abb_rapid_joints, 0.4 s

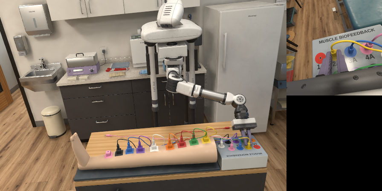R joints 12 97 -103 85 -130 68 86, 907 284 960, 73 0 -68, 0 -100 0, 13. Torso joints 665. Base. Camera 1872 -174 1712, -91 -4 -42, 0 100 -9
MoveAbsJ [11.7,97.4,-103.1,84.8,-129.5,68.2,86.4], vmax, fine, tool0;
g_MoveTo 13.1;
Set_torso [665.1];
Set_base [0.0,0.0,0.0];

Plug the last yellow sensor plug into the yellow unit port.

MoveAbsJ [11.9,97.3,-103.3,85.2,-130.2,68.1,87.0], vmax, fine, tool0;
g_MoveTo 24.7;
